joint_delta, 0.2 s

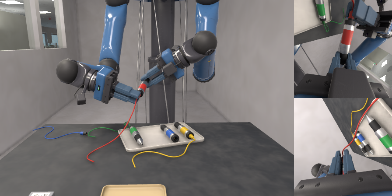R joints 6 21 81 71 -96 -153, 575 -61 1003, 8 94 -34, -31 -30 -90, 10. L joints -9 15 104 60 -106 40, 469 -35 1036, -14 -82 -55, 16 -57 81, 19. Torso joints 712. Camera 1214 42 1158, -97 -10 -24, -10 99 -1

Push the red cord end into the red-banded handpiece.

R499491516505493507490 L500501498496505499481
